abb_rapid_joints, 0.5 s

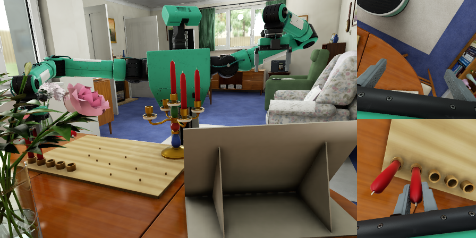R joints 113 73 -119 93 96 -82 7, 559 -534 127, 1 0 -100, -19 98 0, 20. L joints 11 109 18 126 122 -101 40, 352 405 344, 0 0 -100, 0 100 0, 110. Torso joints 474. Base. Camera 1427 134 427, -96 -11 -26, -10 99 -5
T_ROB_R: MoveAbsJ [113.0,72.6,-119.4,92.5,96.2,-81.9,6.6], vmax, fine, tool0;
T_ROB_R: g_MoveTo 20.4;
T_ROB_L: MoveAbsJ [10.9,108.5,17.5,126.2,122.3,-100.8,40.5], vmax, fine, tool0;
T_ROB_L: g_MoveTo 110.0;
Set_torso [473.9];
Set_base [0.0,0.0,0.0];

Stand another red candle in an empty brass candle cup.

T_ROB_R: MoveAbsJ [114.9,72.7,-117.6,93.2,97.0,-85.7,7.3], vmax, fine, tool0;
T_ROB_R: g_MoveTo 9.0;
T_ROB_L: MoveAbsJ [11.0,108.5,17.5,126.2,122.3,-100.8,40.5], vmax, fine, tool0;
Set_base [-0.2,0.1,0.0];
